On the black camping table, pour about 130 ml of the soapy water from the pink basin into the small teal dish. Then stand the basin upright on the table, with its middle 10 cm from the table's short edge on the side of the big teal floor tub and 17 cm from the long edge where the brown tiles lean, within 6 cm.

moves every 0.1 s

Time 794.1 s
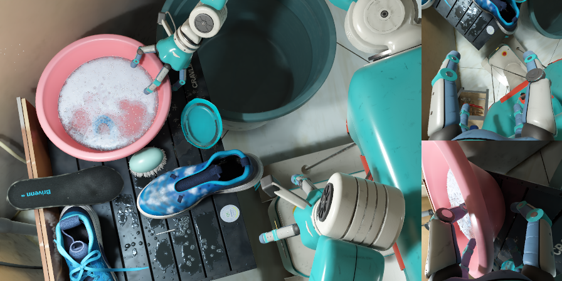C575 R465737353437572469577550460087t500449623i550500623m500550623r449500623e522637402 L536663261500600500477500597126t500573623i573500623m500427623r427500623e522622190

R500497500r501500500
Rt500501500r502500500
R500497500
R500496500r501500500
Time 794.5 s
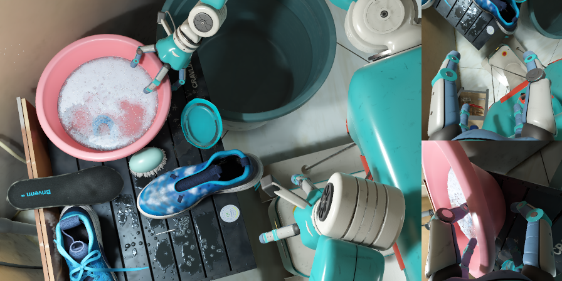C575 R464737353437572469577550460086t500450623i550500623m500550623r451500623e522637402 L536663261499600500477500597126t500573623i573500623m500427623r427500623e522622190

R500495499
R500495499
R501494500
R502493501
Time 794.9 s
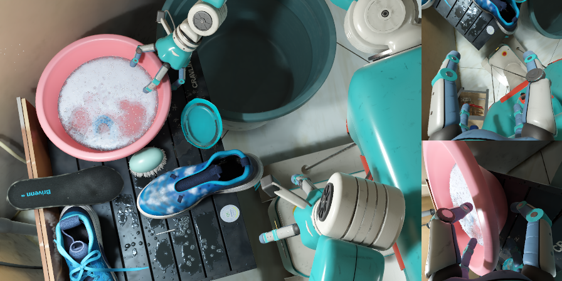C575 R465735352437572469577550460086t500450623i550500623m500550623r451500623e523636402 L536663261499600500477500597126t500573623i573500623m500427623r427500623e522622190

R505489502
R508484504
R513479506
R517475507
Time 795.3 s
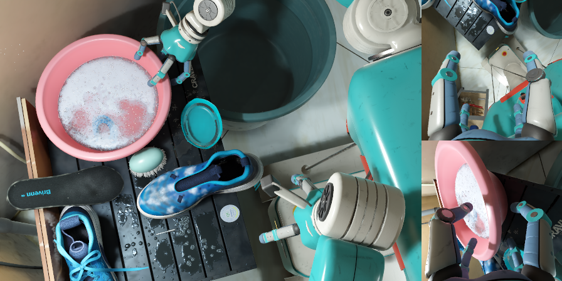C575 R469728355437572470577550460086t500450623i550500623m500550623r451500623e529632405 L536663261500600500477500597126t500573623i573500623m500427623r427500623e522622190

R520473509499500500500
R521472510
R519473509
R516475507
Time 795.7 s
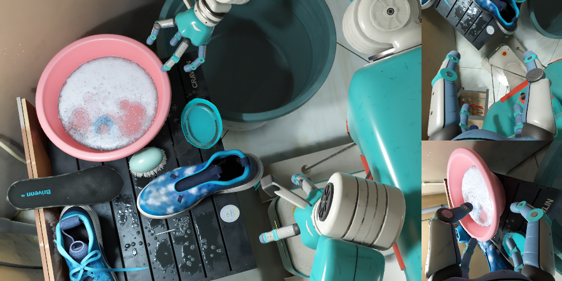C575 R477717359437572470577550459086t500450623i550500623m500550623r451500623e547627410 L536663261500600500477500597126t500573623i573500623m500427623r427500623e522622190

R512481506500499501500
R508488504
R504493502
hold
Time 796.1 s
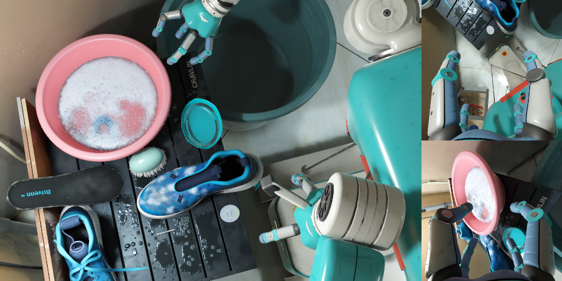C575 R480713360437571469577550460086t500450623i550500623m500550623r451500623e555624411 L536663261500600500477500597126t500573623i573500623m500427623r427500623e522622190

R501498500
hold
hold
hold
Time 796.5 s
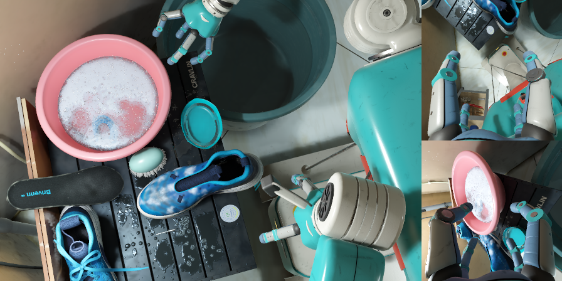C575 R480713360437571469577550460086t500450623i550500623m500550623r451500623e555624411 L536663261499600500477500597126t500573623i573500623m500427623r427500623e522622190

hold
R501500501
R502501501
R502501501
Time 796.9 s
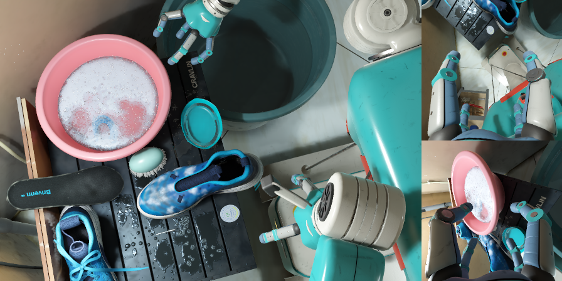C575 R481713361437571469577550460086t500450623i550500623m500550623r451500623e555624411 L536663261499600500477500597126t500573623i573500623m500427623r427500623e522622190

hold
hold
hold
hold
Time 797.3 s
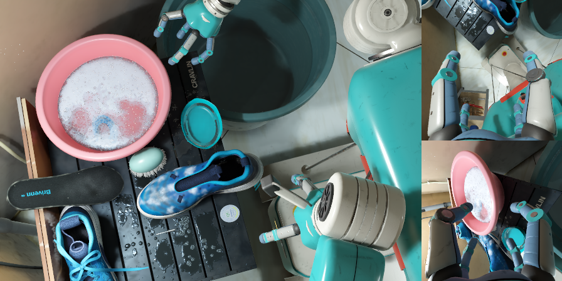C575 R481713361437571469577550460086t500450623i550500623m500550623r451500623e555624411 L536663261499600500477500597126t500573623i573500623m500427623r427500623e522622190

hold
hold
hold
hold
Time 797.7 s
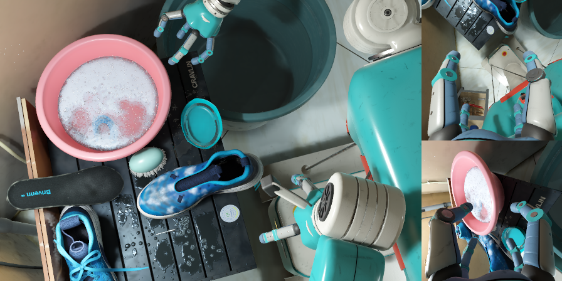C575 R481713361437571469577550460086t500450623i550500623m500550623r451500623e555624411 L536663261499600500477500597126t500573623i573500623m500427623r427500623e522622190

hold
hold
hold
hold
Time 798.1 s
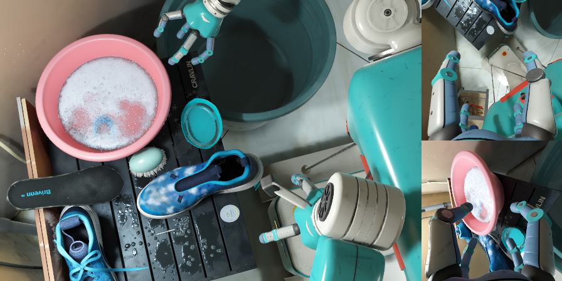C575 R481713361437571469577550460086t500450623i550500623m500550623r451500623e555624411 L536663261499600500477500597126t500573623i573500623m500427623r427500623e522622190

hold
hold
hold
hold
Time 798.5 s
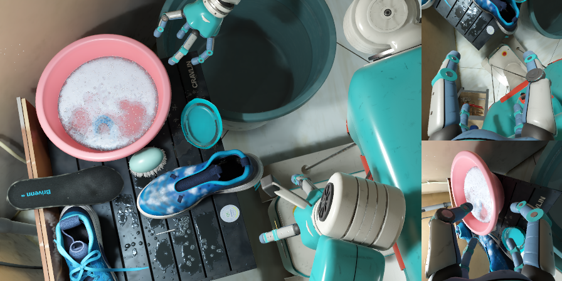C575 R481713361437571469577550460086t500450623i550500623m500550623r451500623e555624411 L536663261499600500477500597126t500573623i573500623m500427623r427500623e522622190

done
